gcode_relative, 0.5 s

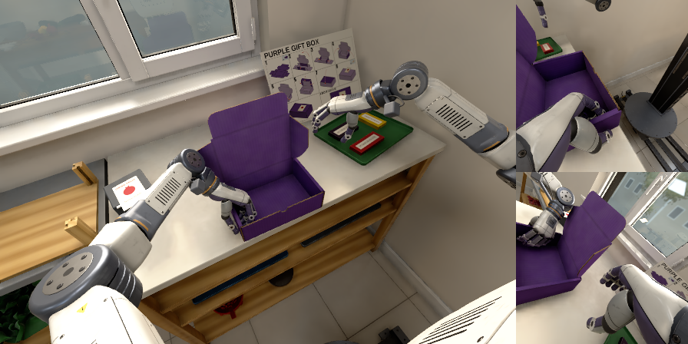R 577 -212 1009, 16 18 -97, 74 63 24, 70, tips 15 5 125, 21 89 125, 4 91 125, -12 89 121, -27 88 109. L 501 122 872, -47 16 -87, 13 99 11, 13, tips 18 -32 123, 23 -59 124, 4 -60 123, -11 -54 117, -26 -56 108. Base. Camera 157 180 1440, 65 -24 -72, -43 -90 -9

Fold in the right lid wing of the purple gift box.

T1 G91 G1 X1.2 Y-69.5 Z-15.1 A-2.7 B3.3 C-9.6 S69.0
T2 G91 G1 X4.0 Y2.5 Z43.5 A-4.8 B-1.6 C6.7 S50.2
T2 M100 (thumb) -1.5 10.0 0.8
T2 M100 (index) -0.9 -11.4 0.5
T2 M100 (middle) 0.0 -11.1 1.2
T2 M100 (ring) -0.7 -26.4 1.0
T2 M100 (little) 0.2 -17.7 -0.2
